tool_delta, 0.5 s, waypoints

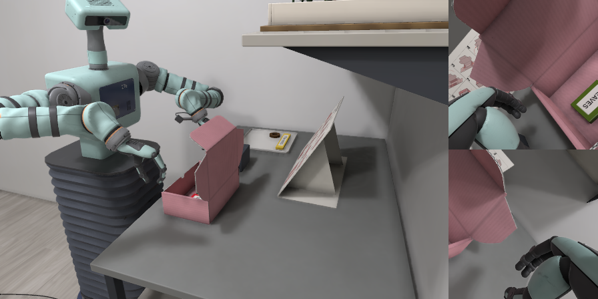R -193 377 722, 17 98 -4, 95 -17 -25, 26, tips 13 20 104, 18 59 106, 4 58 106. L -58 453 1094, 0 100 -1, -93 0 37, 62, tips 13 -2 105, 18 -76 106, 4 -77 105. Base. Camera 578, -1 39 92, 100 3 0

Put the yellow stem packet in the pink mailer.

R500500500500500500501t500499501 L307449501499499498500t500501500i500500500m500500501 B500500500
